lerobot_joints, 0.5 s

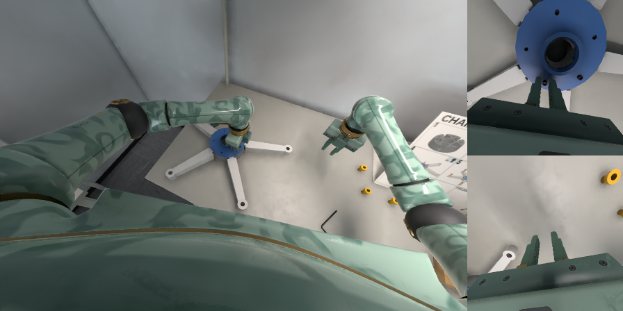R joints 36 33 -31 90 87 -127 101, 480 -295 91, 0 0 -100, -52 -86 0, 24. L joints 63 19 -85 87 91 -100 -6, 438 58 65, -1 0 -100, 96 -27 -1, 16. Torso joints 381. Base. Camera 114 12 618, 45 9 -89, 19 -98 0
{"right_j1.pos": 36.1, "right_j2.pos": 33.2, "right_j3.pos": -30.6, "right_j4.pos": 89.6, "right_j5.pos": 87.4, "right_j6.pos": -126.6, "right_j7.pos": 101.5, "right_grip.pos": 22, "left_j1.pos": 63.1, "left_j2.pos": 18.6, "left_j3.pos": -84.7, "left_j4.pos": 87.0, "left_j5.pos": 91.3, "left_j6.pos": -100.4, "left_j7.pos": -6.1, "left_grip.pos": 14, "t1.pos": 380.7, "forward.pos": 0.0, "left.pos": 0.0, "turn_left.pos": 0.0}

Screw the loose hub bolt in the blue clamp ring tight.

{"right_j1.pos": 36.1, "right_j2.pos": 33.2, "right_j3.pos": -30.6, "right_j4.pos": 89.6, "right_j5.pos": 87.4, "right_j6.pos": -126.6, "right_j7.pos": 101.5, "right_grip.pos": 22, "left_j1.pos": 63.8, "left_j2.pos": 18.5, "left_j3.pos": -85.7, "left_j4.pos": 86.9, "left_j5.pos": 91.8, "left_j6.pos": -100.0, "left_j7.pos": 62.2, "left_grip.pos": 14, "t1.pos": 380.7, "forward.pos": 0.1, "left.pos": -0.1, "turn_left.pos": 0.0}
